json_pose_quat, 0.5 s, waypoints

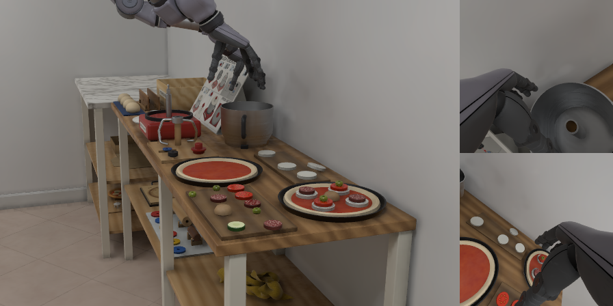R 389 -517 312, 0 0 -100, 100 0 0, 96, tips 15 -12 123, 26 105 124, 5 106 125, -16 106 122, -40 102 103. L 622 -24 200, 0 0 -100, -100 0 0, 96, tips 15 12 123, 26 -105 124, 5 -106 125, -16 -106 122, -40 -102 103. Base. Camera -129 -1949 512, 32 91 -26, 94 -34 0
{"right": {"position": [0.389, -0.517, 0.312], "rotation": [0.000, -0.707, -0.707, 0.000], "gripper": 0.096, "thumb": [0.015, -0.012, 0.123], "index": [0.026, 0.105, 0.124], "middle": [0.005, 0.106, 0.125], "ring": [-0.016, 0.106, 0.122], "little": [-0.040, 0.102, 0.103]}, "left": {"position": [0.622, -0.024, 0.200], "rotation": [0.000, -0.707, 0.707, 0.000], "gripper": 0.096, "thumb": [0.015, 0.012, 0.123], "index": [0.026, -0.105, 0.124], "middle": [0.005, -0.106, 0.125], "ring": [-0.016, -0.106, 0.122], "little": [-0.040, -0.102, 0.103]}, "base": [0.000, 0.000, 0.000]}

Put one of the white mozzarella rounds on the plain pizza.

{"right": {"position": [0.389, -0.519, 0.313]}, "left": {"position": [0.622, -0.026, 0.200]}, "base": [-0.002, -0.124, 0.135]}
